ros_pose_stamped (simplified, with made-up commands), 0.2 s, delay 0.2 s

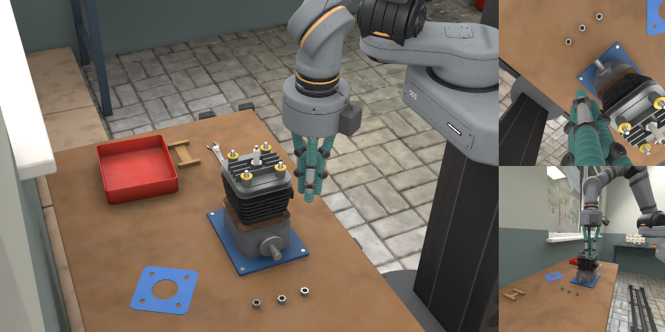R 460 128 182, -1 -1 -100, 100 1 -1, 12. Base. Camera 863 844 852, -30 -74 -61, -92 38 0
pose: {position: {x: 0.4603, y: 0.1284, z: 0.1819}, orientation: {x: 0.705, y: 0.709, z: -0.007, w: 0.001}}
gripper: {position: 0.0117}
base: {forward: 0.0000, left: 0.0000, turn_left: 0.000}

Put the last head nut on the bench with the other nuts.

pose: {position: {x: 0.4528, y: 0.1604, z: 0.1077}, orientation: {x: 0.919, y: 0.394, z: -0.004, w: 0.000}}
gripper: {position: 0.0000}
